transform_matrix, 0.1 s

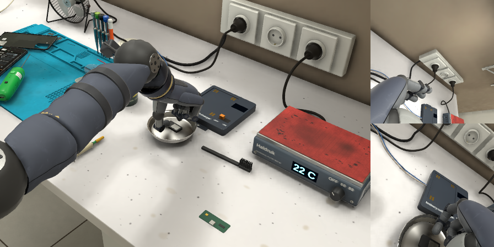R 613 138 19, -3 4 -100, 78 63 0, 11, tips 18 29 107, 18 65 108, 6 45 63, -10 43 56, -22 42 51. L 441 393 240, 67 -75 2, -69 -60 41, 96, tips 15 12 123, 21 -106 124, 4 -106 125, -13 -107 122, -28 -104 102. Camera 564 -576 568, 8 79 -61, 100 -9 2
right matrix: -0.627 0.779 -0.032 0.613 0.778 0.628 0.036 0.138 0.048 -0.003 -0.999 0.019; gripper: 0.011; thumb: 0.018 0.029 0.107; index: 0.018 0.065 0.108; middle: 0.006 0.045 0.063; ring: -0.010 0.043 0.056; little: -0.022 0.042 0.051
left matrix: 0.296 -0.686 0.665 0.441 0.285 -0.601 -0.747 0.393 0.912 0.410 0.018 0.240; gripper: 0.096; thumb: 0.015 0.012 0.123; index: 0.021 -0.106 0.124; middle: 0.004 -0.106 0.125; ring: -0.013 -0.107 0.122; little: -0.028 -0.104 0.102

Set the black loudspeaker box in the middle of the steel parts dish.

right matrix: -0.621 0.784 -0.002 0.611 0.782 0.621 0.055 0.137 0.044 0.033 -0.998 0.042; thumb: 0.018 0.029 0.106; index: 0.018 0.066 0.108; middle: 0.006 0.044 0.070; ring: -0.010 0.041 0.062; little: -0.021 0.040 0.056
left matrix: 0.295 -0.686 0.665 0.441 0.285 -0.601 -0.747 0.392 0.912 0.410 0.018 0.240
